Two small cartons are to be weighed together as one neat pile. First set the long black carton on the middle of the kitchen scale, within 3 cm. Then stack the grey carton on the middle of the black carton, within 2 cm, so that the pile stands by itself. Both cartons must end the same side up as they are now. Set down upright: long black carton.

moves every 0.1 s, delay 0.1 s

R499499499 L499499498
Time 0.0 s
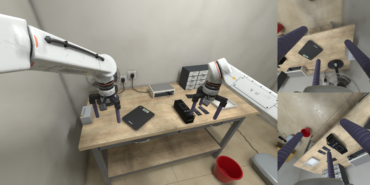C534 R583618367500600500402500479116e631585288 L461610357500600500402500479116e434506270

R500501505 L493501503502500500500
R501505515 L484505510504500501500
R502510527 L473511518506500501500
R503515538 L464515525507500501500
R504517545 L458516529508500502500
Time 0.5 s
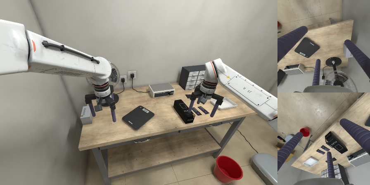C534 R584621377500600499402499479116e628587293 L452613363499600506402500479116e431507272

R504518546 L456516530509500502500
R505519546 L457516530509500502500
R505519546 L457516529509500502500
R504519543 L459515528509500502500
R504519539 L463515526508500502500
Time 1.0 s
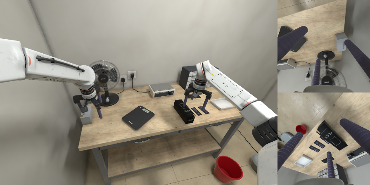C534 R587633402499600498402499479116e615589309 L429623380496598521402500479116e423514278

R504519535 L466514524507500502500
R503519530 L469515522507500502500
R502520526 L471515522507500502500
R502520522 L472517523507500501500
R501520515 L470522525508500502500
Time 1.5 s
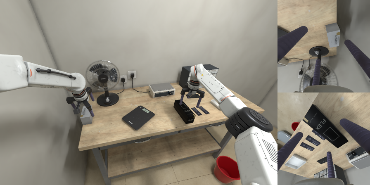C534 R590644420499600499402499479116e598591321 L412632395493594533402500479116e417523285

R500516508 L473525525508500502500
R500508502 L482523520508500502500
R500501498 L490516512506500501500
L497506504
R500498497 L499500499502500500500
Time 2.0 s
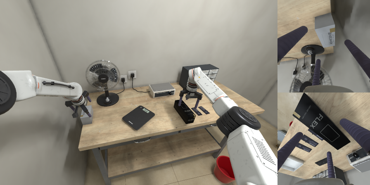C534 R591650424500600499402500479116e592592324 L402644405491589544402500479116e413534292

L500499498
hold
hold
hold
R499497497
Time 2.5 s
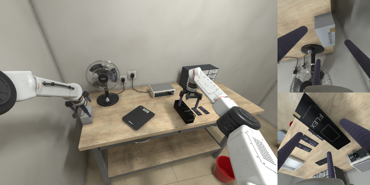C534 R590650424500600500402500479116e592592325 L402644406491589545402500479116e413534293

R498496496 L499498497
hold
L499499498
R499499498
hold
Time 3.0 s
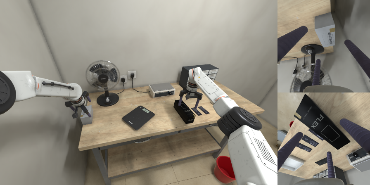C534 R590650423500600500402500479116e592592325 L402644406491589545402500479116e413534293

R499504498 L500504501
R500513497 L500512504
R500524497501500500500 L499521508499499500500
R498532497 L497528513e498534517
R497532497 L496532515e496539517
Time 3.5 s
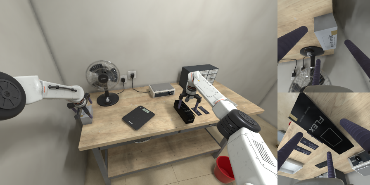C534 R590658423500600500402500479116e593596324 L402651409490589544402500479116e413539296

R497525497 L494532514e497540515
R498515497 L494527512e498538513
L496520509
L498512505
R500498498
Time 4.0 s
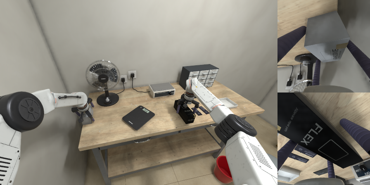C534 R590668423500600500402500479116e592601323 L400666416490590543402500479116e412557303

L499499499
hold
R499498497500500499469 L499500498501500500473
hold
R499498498500500500500
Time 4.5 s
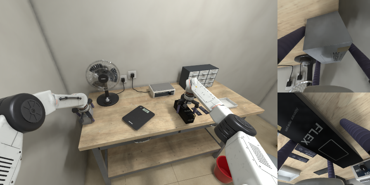C534 R590668423500600500402501479116e592601323 L400667416490589544402500479105e412558303

hold
hold
hold
R499492497 L500495497
R499480497 L501488493
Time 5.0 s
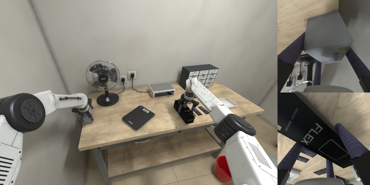C534 R590668423500600500402500479087e591601323 L400667416490589544402500479091e412558303

R500469498e496490503 L501480489
R499463497 L502473486
R499471497 L503472486
R499486498 L502476488
L501485491
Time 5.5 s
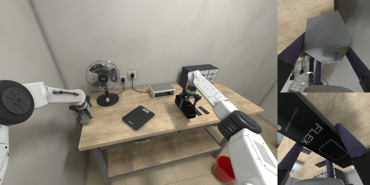C534 R590654423500600501402500479087e594596323 L401655411490589545402500479091e412546299

L500494496
hold
hold
hold
hold
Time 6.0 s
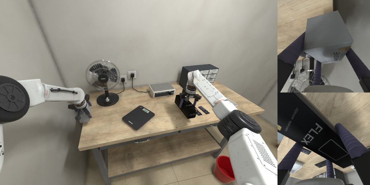C534 R590655423500600500402500479087e593596323 L401653409490589544402500479091e412543297

hold
R500497497 L500497498
hold
hold
R499498497
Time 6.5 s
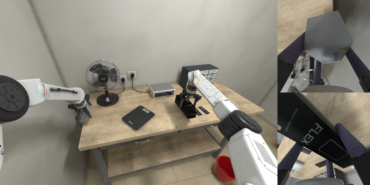C534 R590655423500600500402500479087e594596323 L401653409490589544402500479091e412542297

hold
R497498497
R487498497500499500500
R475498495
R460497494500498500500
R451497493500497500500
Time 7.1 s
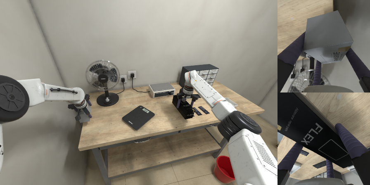C534 R582655422500600500403500477087e593597323 L401653409490589544402500479091e412542297

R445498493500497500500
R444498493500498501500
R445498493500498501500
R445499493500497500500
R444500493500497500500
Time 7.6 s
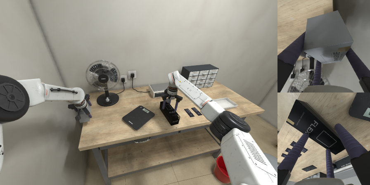C534 R552655419500600500404500473085e587599326 L401653410490589544402500479091e413542297

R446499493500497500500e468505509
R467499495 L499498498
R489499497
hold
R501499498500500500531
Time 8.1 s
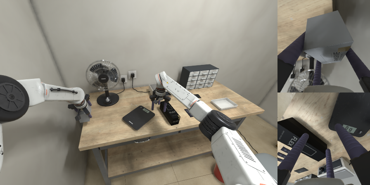C534 R535655418501600500405501469085e578601329 L401653409490589544402500479091e413542297

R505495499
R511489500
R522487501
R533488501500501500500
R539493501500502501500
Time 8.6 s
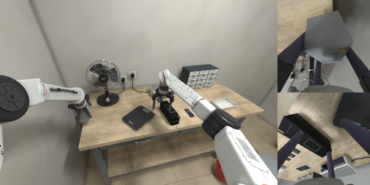C534 R542651419501600500405501469116e580599329 L401653409490589544402500479091e413542297

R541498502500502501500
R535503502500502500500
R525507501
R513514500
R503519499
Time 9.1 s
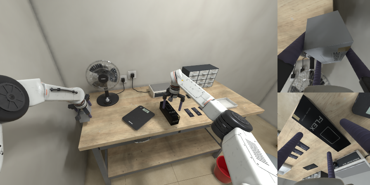C534 R560653420500600500404500472116e588598326 L401653409490589544402500479091e412542297

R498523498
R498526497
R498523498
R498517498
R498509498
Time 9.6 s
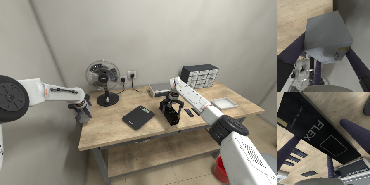C534 R560666420500600500404500472116e587604325 L401653409490589544402500479091e412542297

hold
hold
R500498498500500500469
hold
hold
hold
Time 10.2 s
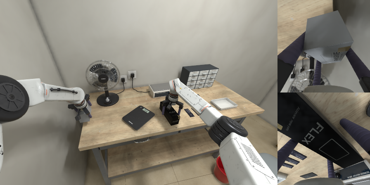C534 R560668420500600500404500472113e587605324 L401653409490589544402500479091e413542297

hold
hold
hold
R499489498
R499477498
R499468499
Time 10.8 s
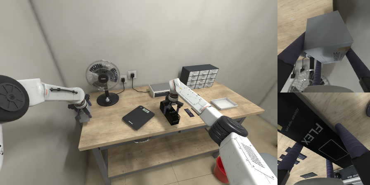C534 R560667419500600499404500472087e587605324 L401653409490589544402500479091e413542297

R499465498
R499474498
R499489498
hold
hold
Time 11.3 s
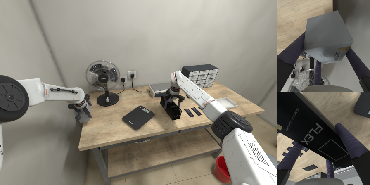C534 R559654420500600500404500472087e589599325 L401653409490589544402500479091e413542297

hold
hold
R489497497
R476497496501499500500
R462498494501498500500e480507507
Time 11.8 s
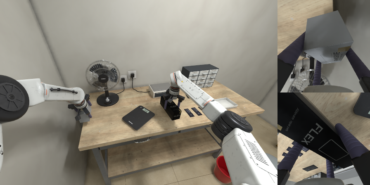C534 R558655420500600500404500472087e588599325 L401653409490589544402500479091e412542297

R454498493500498500500
R449499493500498500500
R448498493500498500500
R449498492500498500500
R449498492501498501500
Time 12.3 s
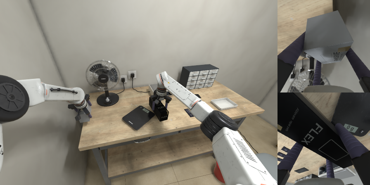C534 R533655417500600500405500469087e577601329 L401653409490589544402500479091e413542297

R448499493501498501500
R449501493500498500500
R456505494500498500500
R465511494500498500500
R478514495
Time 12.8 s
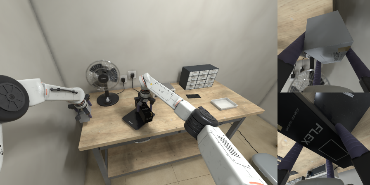C534 R506656415500600500406500465087e560601332 L401653409490589544402500479091e413542297

R489513497501499501500
R497509498
R500506498 L501496498
R500502499 L500487498
L500479498
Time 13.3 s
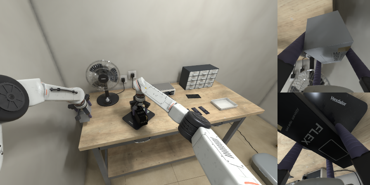C534 R499664414500600501407500464087e555605332 L401652409490589544402500479091e413542297

R500498498 L500483499e493501499
Le488507500
Le486510501
Le486511501
Le486511501
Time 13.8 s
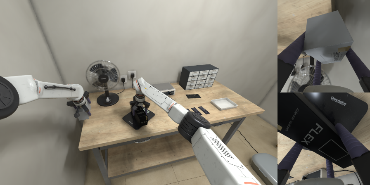C534 R499664414500600501407500464087e555605332 L401647409490589544402500479091e409540295

Le485511500
Le485512500
Le486513501
Le486513501
R500499499500500500529 L502494499e488511500
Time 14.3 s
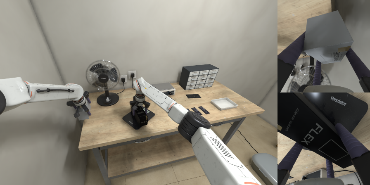C534 R499664414500600500407500464087e555605332 L401647409490589544402500479091e401543293

L509478499500499500500e498499498
R500496498 L519464499500498500500e509489499
R501485498 L534466501500498500500e520488503
R502473498 L546480502500498500500e529494509
R502460499 L551491503500498500500e534499512
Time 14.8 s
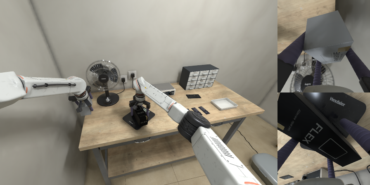C534 R499661414500600500407500464116e556603332 L410636410490589544403500476091e403538292

R504453499 L551497503500498500500e535503513
R514453500 L551499503500498501500e536506513
R527461501 L552498502501498500500e535507512
R541474503 L552498502501498500500e535510512
R550485504 L551498502500498500500e532514511
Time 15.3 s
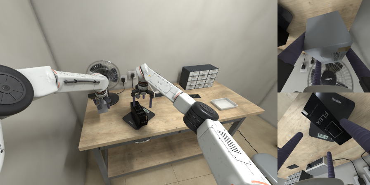C534 R506639415500600501407500464116e561592334 L438634412488589544404500472091e422537296

R554490504 L551499502500498500500e531516511
R554492504 L551499503500498500500e533518510
R553492504 L550499503501498500500e535521510
R552492504 L550498502501498500500e534523508
R551492503 L550498502500498500500e531530509
